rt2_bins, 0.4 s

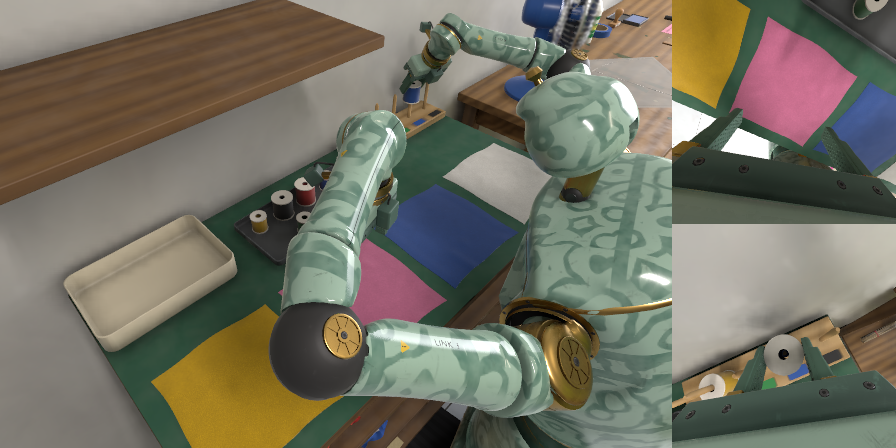R 656 -469 918, 48 -25 -84, -46 -89 1, 47. L 453 165 949, 0 0 -100, 0 -100 0, 110. Base. Camera 229 608 1480, 38 -61 -69, -85 -53 0

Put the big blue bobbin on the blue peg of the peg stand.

0 128 128 120 128 128 128 154 128 128 128 128 128 128 0 128 128 128
